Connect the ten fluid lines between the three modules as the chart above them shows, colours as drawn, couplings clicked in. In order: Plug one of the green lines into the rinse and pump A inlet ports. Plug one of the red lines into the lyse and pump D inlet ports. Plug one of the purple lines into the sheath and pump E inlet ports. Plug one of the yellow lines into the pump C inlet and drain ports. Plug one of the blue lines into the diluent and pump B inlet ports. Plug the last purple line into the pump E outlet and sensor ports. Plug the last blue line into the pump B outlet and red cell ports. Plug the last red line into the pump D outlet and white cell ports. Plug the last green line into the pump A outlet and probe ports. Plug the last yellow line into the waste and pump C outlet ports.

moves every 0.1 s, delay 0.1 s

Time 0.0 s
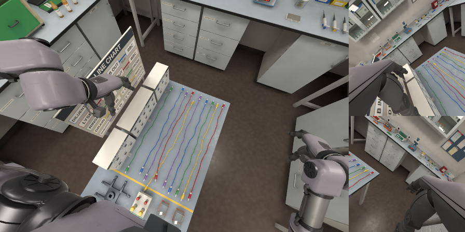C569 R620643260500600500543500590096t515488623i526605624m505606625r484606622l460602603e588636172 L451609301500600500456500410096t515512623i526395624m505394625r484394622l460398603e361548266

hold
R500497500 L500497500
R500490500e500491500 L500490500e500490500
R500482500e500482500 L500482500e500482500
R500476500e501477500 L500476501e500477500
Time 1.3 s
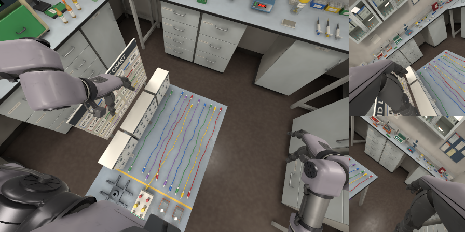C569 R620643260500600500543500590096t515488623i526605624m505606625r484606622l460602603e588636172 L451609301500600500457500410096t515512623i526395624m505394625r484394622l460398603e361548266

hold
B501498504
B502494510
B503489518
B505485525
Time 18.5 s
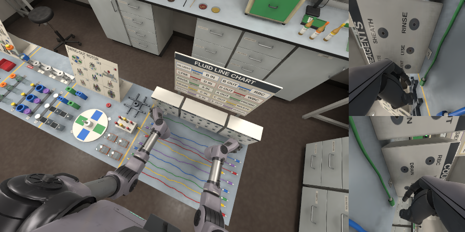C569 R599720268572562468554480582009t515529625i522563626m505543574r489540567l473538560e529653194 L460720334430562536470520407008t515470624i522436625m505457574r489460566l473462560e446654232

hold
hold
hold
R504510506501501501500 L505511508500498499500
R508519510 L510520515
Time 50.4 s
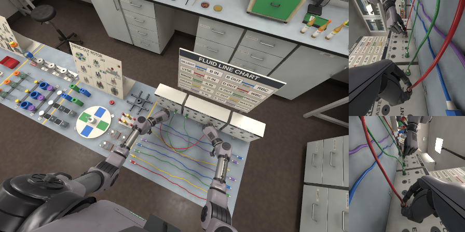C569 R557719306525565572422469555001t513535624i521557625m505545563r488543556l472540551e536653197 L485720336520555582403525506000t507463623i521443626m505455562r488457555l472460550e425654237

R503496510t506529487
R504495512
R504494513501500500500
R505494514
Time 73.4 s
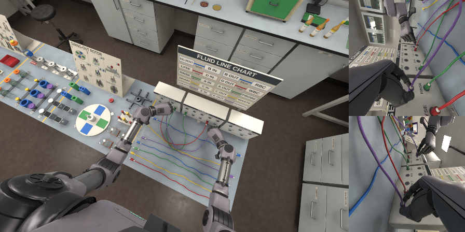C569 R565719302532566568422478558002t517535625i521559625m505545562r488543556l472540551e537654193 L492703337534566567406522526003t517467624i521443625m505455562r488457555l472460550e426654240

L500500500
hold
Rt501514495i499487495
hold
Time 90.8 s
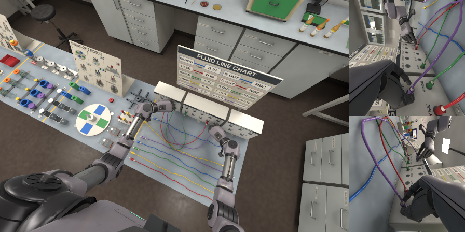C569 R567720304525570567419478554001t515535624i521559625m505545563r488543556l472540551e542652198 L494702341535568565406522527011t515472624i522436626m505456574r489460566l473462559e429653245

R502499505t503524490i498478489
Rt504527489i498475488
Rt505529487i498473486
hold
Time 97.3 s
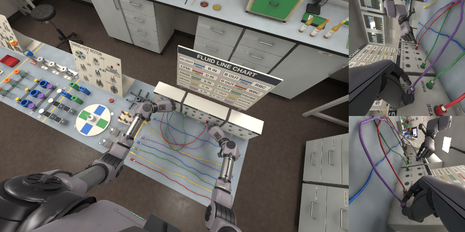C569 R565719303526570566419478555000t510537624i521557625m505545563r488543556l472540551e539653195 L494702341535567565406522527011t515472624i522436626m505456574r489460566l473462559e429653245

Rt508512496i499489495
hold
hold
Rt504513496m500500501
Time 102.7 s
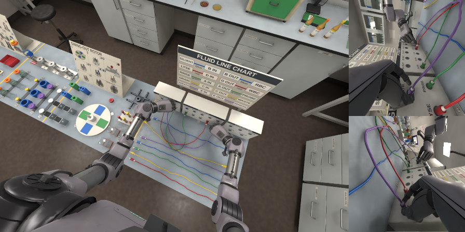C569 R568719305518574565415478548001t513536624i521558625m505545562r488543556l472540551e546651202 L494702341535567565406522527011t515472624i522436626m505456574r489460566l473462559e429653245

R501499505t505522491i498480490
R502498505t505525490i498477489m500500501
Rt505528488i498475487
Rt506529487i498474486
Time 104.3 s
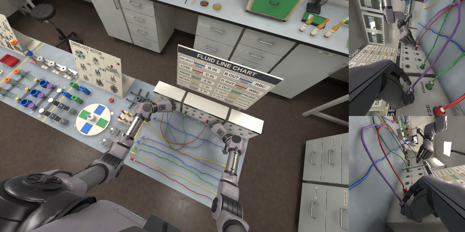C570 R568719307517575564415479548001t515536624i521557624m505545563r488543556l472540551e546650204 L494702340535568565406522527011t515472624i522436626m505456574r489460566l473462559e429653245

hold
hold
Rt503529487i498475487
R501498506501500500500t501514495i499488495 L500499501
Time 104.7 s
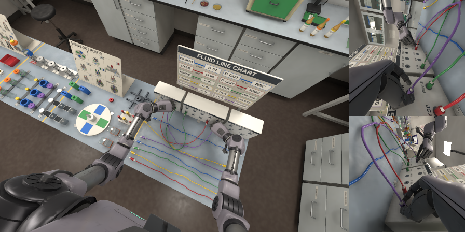C570 R568718308517575564415478548001t515536624i521557624m505545563r488543556l472540551e547650205 L494702340535568565406522527011t515472624i522436626m505456574r489460566l473462559e429653245

R501499503500500500500t500499500i500500501 L500498499
R500498500i500501500 L496493492
R498495496 L493487484
R493489486t500499500i500500499 L488486478
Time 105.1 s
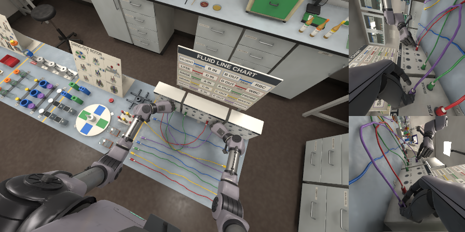C569 R568717307518575564415479548003t515534624i521558625m505545563r488543556l472540551e546651203 L493699337535567565406522527011t515472624i522436626m505456574r489460566l473462559e426654240

R490481478i500502500 L487486475
R489474472t500494500i501505501m500499504r500498503l500499503 L484488472
R490469470m500498507r500499505l501498505 L482490470500500500500
R490467468m500498508r500499505l501498506 L483492474
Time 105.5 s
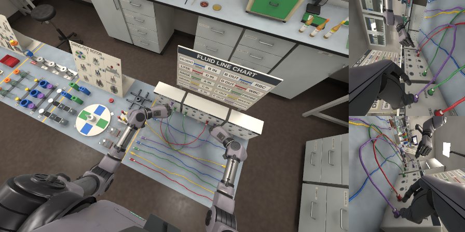C569 R564709298518575564415479548007t515531624i522562625m505544565r488542557l472539552e540654193 L487695327535568565406522527011t515472624i522436626m505456574r489460566l473462559e420654232

R490465468i500502500m500500506r500499506l500499505 L487493479
R491470472m500501504r500499505l500499504 L492496486
R493477478m500501503r500499504 L495498491
R495484485r500499503
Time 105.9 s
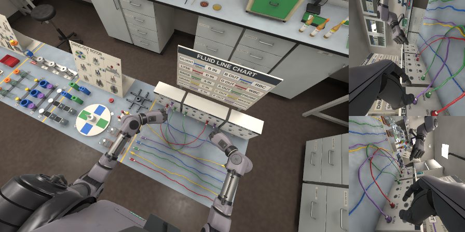C569 R560694285518575564415479548011t515528624i522564625m505544573r489541565l473537559e531655176 L481692319535568565406522527011t515472624i522436626m505456574r489460566l473462559e411652223

R497490491
R499496496 L500500500
R500499499
hold
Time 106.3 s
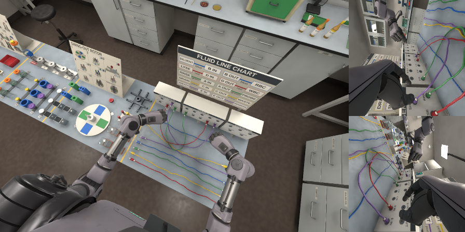C569 R559692282518575564415479548011t515528624i522564625m505544574r489540566l473537559e530655174 L481692318535568565406522527011t515472624i522436626m505456574r489460566l473462559e410652223

hold
B497503500
B488512500
B479522500
B474527500
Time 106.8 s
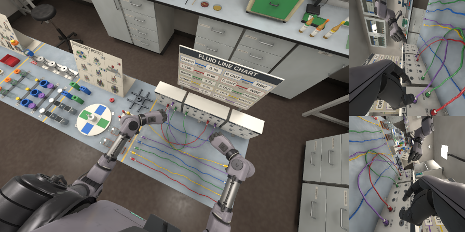C569 R559692282517575564415479548011t515528624i522564625m505544574r489540566l473537559e531655174 L482692319535568565406522527011t515472624i522436626m505456574r489460566l473462559e410652223

L498500500 B479521500
B490510500
hold
hold
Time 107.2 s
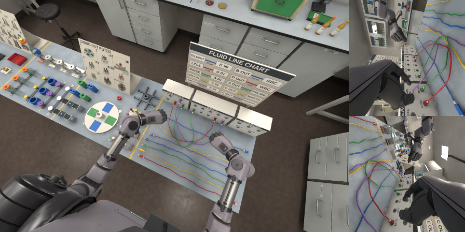C569 R559692282518575564415479548011t515528624i522564625m505544574r489540566l473537559e530655174 L481692319535568565406522527011t515472624i522436626m505456574r489460566l473462559e410652223

hold
hold
hold
R508507490507507499500t500501500 L494507500504495496500t500499500i500501500
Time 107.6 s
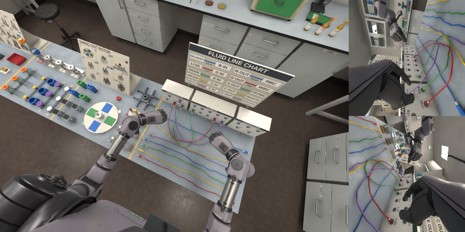C569 R559692282517575564415478548011t515528624i522564625m505544574r489540566l473537559e530655174 L481692319535568565406522527011t515472624i522436626m505456574r489460566l473462559e410652223

R516514479513515498500t500503500i500498500r500500499 L488514501507489493500
R519517472514519498500t500508498i499493498m500500498r500500498l500501499 L485518498507486493500
R520515476513521498500t500501500i500501500m500500501r500501500l500500501 L487515501507484494500
R518514479511523499500t500498501i500501501m500500501r500500501l500500501 L489513502505483494500
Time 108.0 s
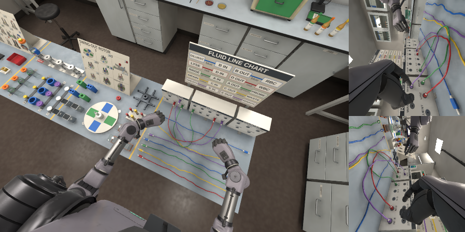C569 R566696275533563570426472561004t515533623i522560624m505544573r489540565l473538559e530653161 L476697319530559575405529515009t515471624i522437626m505456574r489460566l473462559e408651219

R516513480509523500500t500496501r500500501 L490513501504483495500
R514512482507524500500 L491512501504483496500
R514512484506524501500 L492512501503483496500
R512512486504524501500 L493512502502482496500
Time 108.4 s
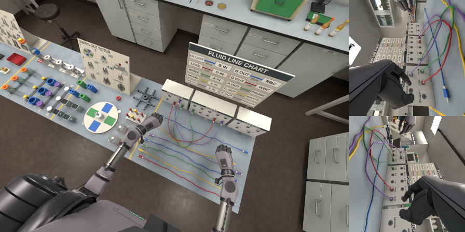C569 R573701266556555562449463578009t515529624i522563626m505544575r489540566l473537560e526651152 L472702320514553584407535493009t515471624i522437626m505456574r489460566l473462559e410650213

R513511487503525502500 L493512501501481497500
R513512487502527502500e482499506 L492515502499477499500
R513514487500527502500e480499514 L492517503498475499500
R513514488499527502500 L494516503497477500500
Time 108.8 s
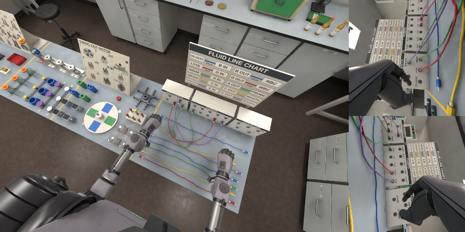C569 R579706260573555540482459589009t515529624i522563626m505544575r489540566l473537560e519650152 L467708321490553584414538465009t515471624i522437626m505456574r489460566l473462559e415651209

R512513490498526503500 L494512503497480501500
R512514490496525503500 L494513503495482502500
R513514490494524503500 L496513502494484503500
R512515491492523504500 L496512503494484503500
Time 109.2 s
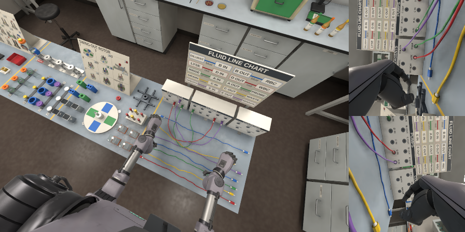C569 R585713253580559509518462591009t515529624i522563626m505544575r489540566l473537560e514651159 L464714322466557574427534440009t515471624i522437626m505456574r489460566l473462559e426653209

R512515492491522504500 L496513503493485504500
R511513493491518503500 L498511503493488504500
R508511495492514503500 L498508502494491503500
R506508496494509502500 L498506501495494502500
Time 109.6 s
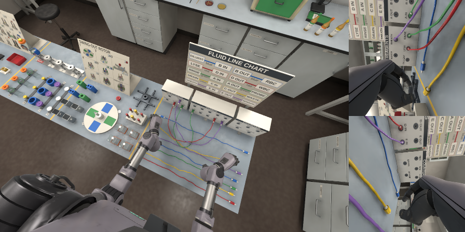C569 R590719249575562479545475586009t515529624i522563626m505544575r489540566l473537560e517653168 L462719323449561560439524424009t515471624i522437626m505456574r489460566l473462559e432654213

R504504498496506501500 L499504501497496501500
R502502499
hold
hold
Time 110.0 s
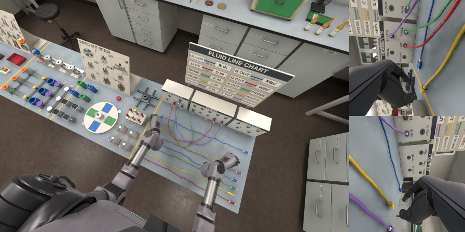C569 R591721247572562470552480583009t515529624i522563626m505544575r489540566l473537560e519653172 L461721323445563555443520421009t515471624i522437626m505456574r489460566l473462559e434654215

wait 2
R499510500500497500500 L500510501
R499519501500494501500 L500520501
R500520501 L501520501
R500515501 L501515500
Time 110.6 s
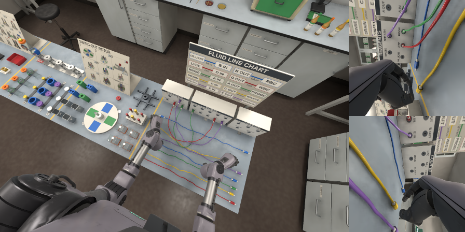C569 R591725247573563473548480585009t515529624i522563626m505544575r489540566l473537560e520654173 L461725323445562556443520421009t515471624i522437626m505456574r489460566l473462559e436655217

R499511500 L500511500
R499508500 L500508500499499501500
L500505500
L500502500500500500500t501500500
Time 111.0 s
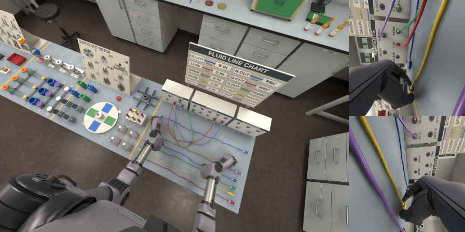C569 R591730248573563474547480586009t514530624i522563626m505544575r489540566l473537560e522654175 L461730323444562555443520420009t514471624i522437626m505456574r489460566l473462559e439655220

hold
Rt502501501i500497500 Lt502499500i500503499
Rt502505501i500494500 Lt502496500i500506499
Rt502505500
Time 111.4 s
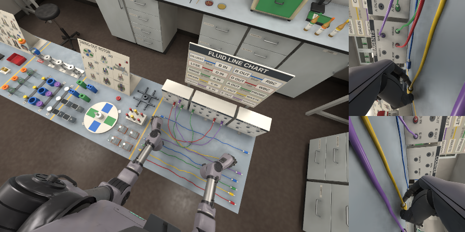C569 R591730248573563474547480586009t513529624i522563626m505544575r489540566l473537560e522654175 L461730323445562555443520420009t513470624i522437626m505456574r489460566l473462559e439655220

Rt502507500i500493500 Lt502496500
R500502499t501503499 Lt501496500i499505500
Rt501507498i499493497m500500499l500500499 Lt501499499i500502499
Rt502512496i499489495m500500497r500500497l500500498 Lt502493498i500507497m500500498r500500499l500500499
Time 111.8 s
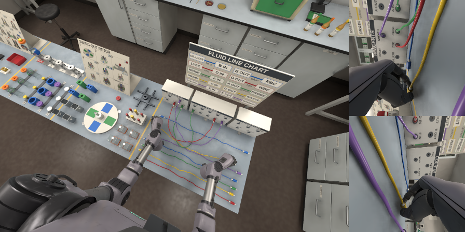C569 R591730248573563474547480586003t514533625i521558627m505544575r489540566l473537560e521654176 L462730323445562555443520420003t514467624i521441626m505456574r489460566l473462559e439655220

R500502498499500500500t503517495i499485493l500500497 Lt502488496i499512495m500500497r500500497l500500497
Rt503515495m500500497r500500497 Lt502487496i499514495m500500497
Rm500500497r500500497l500500497 Li499513495m500500497r500500497
Rm500500497r500500497 Li499513495m500500497r500500497l500500498
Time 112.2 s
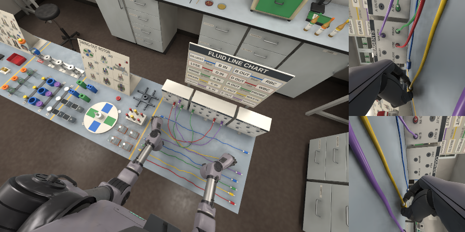C569 R591730248574563474547480586001t513535624i521558626m505544572r489540563l473537557e522654176 L462730323445562555443520420001t514465623i521442625m505456571r489460563l473462557e439655220

Rm500500497r500500497l500500498 Lm500500497l500500498
Rm500500497r500500497l500500498 Lm500500497r500500497l500500498
R498499496501498500500t503517494i498481491m500500497l500501498 L498499497500501500500t503485495i499516493m500500497r500499497l500499498
R493486486506491498500t505526489i498472485m500500497r500501498l500501498 L494487487503505498500t504476490i498525487m500500497l500499498
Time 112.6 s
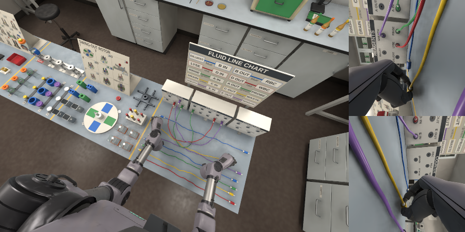C569 R591730248574563474547480586001t513535624i521558626m505544567r489540559l473537554e521654175 L462730323445562556443520421001t513465623i521442625m505456567r489460560l473462554e438655219

R488472474510482497500i498473486m500500497r500501498l500501498 L489474475507511496500i498524488m500500497r500499498l500499498
R482469462509474497500t506523491i498477489m500500497 L483473458507516496500t505480493i498521491m500500497r500499498l500499498
R481473463505471498500t508525490i498475487m500501498r500501499l500501499 L480478448504520498500t507478491i498523489m500499498
R482472479504470498500t510528488i498472485r500501499l500501499 L481479445501523500500t509475490i498526487r500499499l500499499
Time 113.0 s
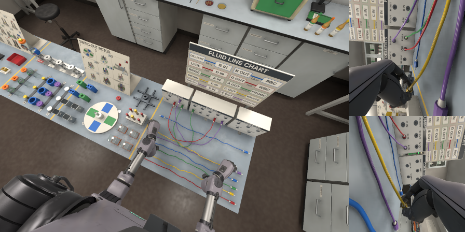C569 R586721240579562498526470592000t510536624i521557625m505544564r488541557l473539552e516650155 L458722314456561566434528431000t511464623i521443625m505456564r488458557l473461552e428652205

R485470499504470498500t510529487i498470484 L487478447500524500500t509473488i498527485m500499499r500499499l500499499
R492474519503470498500r500501499l500501499e517494482 L513476468500523496500
R499479530502472498500e530502494 L540476490501521491500
R503482534501476498500e530507503 L553477508502519489500
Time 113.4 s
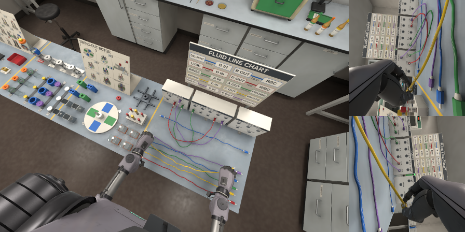C570 R579709240571559538480466592000t510536624i521556625m505545563r488542556l472540551e522644138 L458712294485561578414531459000t511464623i521443625m505455563r488457556l472460551e413643187

R502485529500479498500e526507507 L553481513501518490500
R501487527499481498500 L552483515500518491500
R502487529498482498500 L554483516500518492500
R502487531497482498500 L552483515500518493500
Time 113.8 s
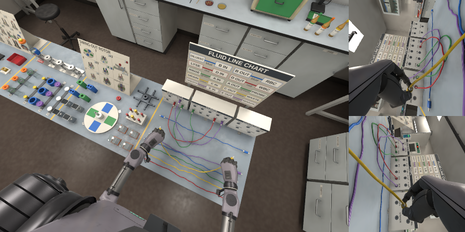C569 R580704252560557556455467583000t510536624i521556625m505545563r488543556l472540551e529646140 L479705298511561579412543479000t511464623i521443625m505455562r488457556l472460551e420646191

R501486532496482499500t511529487 L551483516499518493500
R502484535496482499500t511527489i498473486 L553483517498519494500
R502483537495483499500t512530487i498470483 L551483516498518495500t510473488
R502484534494486500500 L545485514498516496500
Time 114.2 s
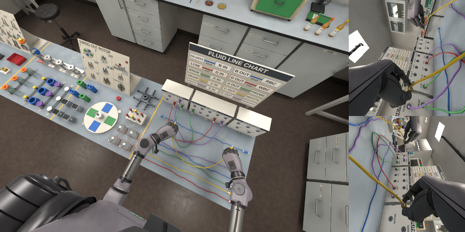C569 R580698266546559566434472570000t511536624i521556626m505545563r488543556l472540551e538650150 L501698303536559572414551502000t511464623i521443625m505455562r488457556l472460551e432652202

R501487528495490500500 L537488512499513498500
R499491519496494501500t510528488i498472485 L525492508499510499500
R500495511497496501500t509520493i498479491m500500499 L515495504499506499500t510475490i498525487
R500498506t509514496i499485494 L507498502t509483494i498518492
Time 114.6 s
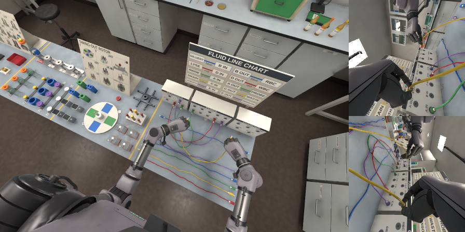C569 R580693278535564568424477561000t512535624i521557626m505545563r488543556l472540551e544653162 L518693308551559563417554517000t512464623i521443625m505455562r488457556l472460551e441654213

R500499502500499500500 Lt509489497i499512495
Rt505515495 L500500500500501500500
Rt502516495 Lt505487496
hold
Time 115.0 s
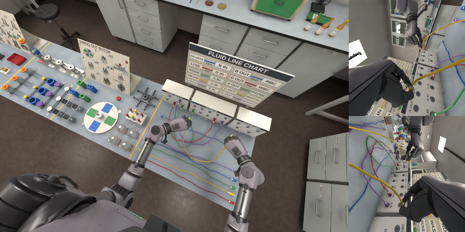C569 R580692279534565568423477560003t518533625i521557626m505545562r488543556l472540551e544653164 L520692308553559561418554519003t517466624i521443625m505455562r488457556l472460551e442654214

hold
Lt501486496 B504496500
B512486500
B522475500
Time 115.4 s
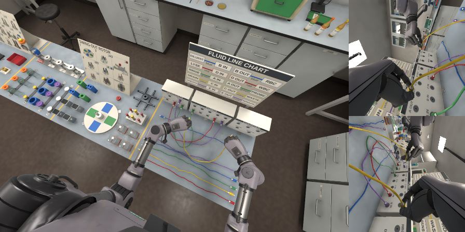C569 R580692279534565568423477560002t516534625i521557626m505545562r488543556l472540551e545653164 L519692308553559561418554519003t517467624i521443625m505455562r488457556l472460551e442654215

B528469500
B528470500
Rt502516495 B519479499
hold
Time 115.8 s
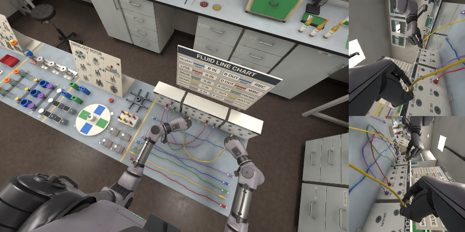C569 R580692280534565568423477560002t516534625i521557626m505545562r488543556l472540551e544654164 L520692308553559561418554519002t515466624i521443625m505455562r488457556l472460551e442654215

hold
hold
hold
hold
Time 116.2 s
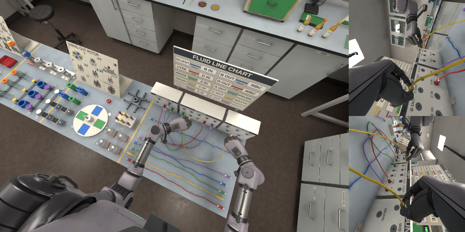C569 R580692279534565568423477560002t515534625i521557626m505545562r488543556l472540551e544653164 L520692308553559561418554519002t515466624i521443625m505455562r488457556l472460551e442654215

hold
hold
hold
Rt502516495i499485494
hold
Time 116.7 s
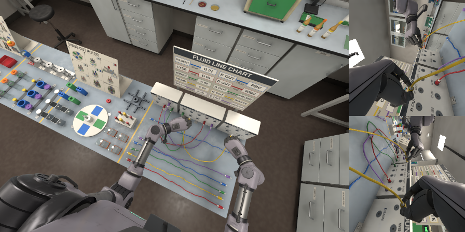C569 R580692279534565568423477560002t515534625i521557626m505545562r488543556l472540551e545653164 L520692308553559561418554519002t515466624i521443625m505455562r488457556l472460551e442654215

R501510502500499500500 L505510500t502487495i499512495
R503529506500498500500 L515528500499501500500
R504542510499497501500 L522540501498502500500
R504545511499496501500t504516495i499483493m500500501 L524544501498502501500t503486495i499513494
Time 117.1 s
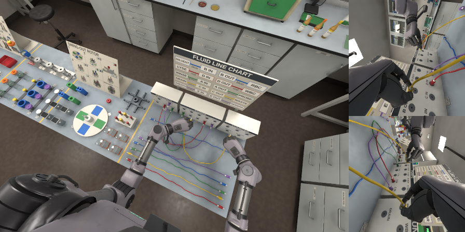C569 R581700281532565569422477558002t513534624i521557626m505545562r488543556l472540551e546654166 L524700308554559560418554519002t514466624i521443625m505455562r488457556l472460551e444654217

R505540511500496500500t504520493i498481491 L521540502498502501500t503483494i499516493
R506533511500497500500t505523491i498478489 L518534505t504480493i499519492
R506521511t506525490i498475488 L513523508499501500500t504477491i498521490
R504512510499499501500t507528488i498473486 L509514509t506474490i498524488
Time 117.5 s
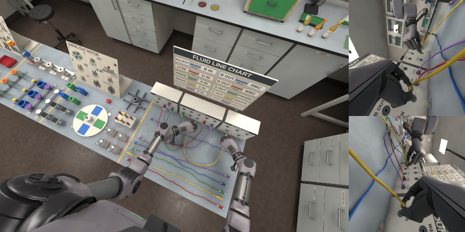C569 R583717287529565570419477554001t512535624i521556625m505545563r488543556l472540551e552653179 L533717310554561558418554520001t513465623i521443625m505455562r488457556l472460551e450653233

R503507508t508531486i497471484 L506507507t507472488i498527486
R503504507t508523491i498477489m500500499 L504504506t507480492i499520490
R502502505t508514495i499485493 L502502505t506488496i499513495
R502502504t509513496i499486494 L502501505t506489496i499512495
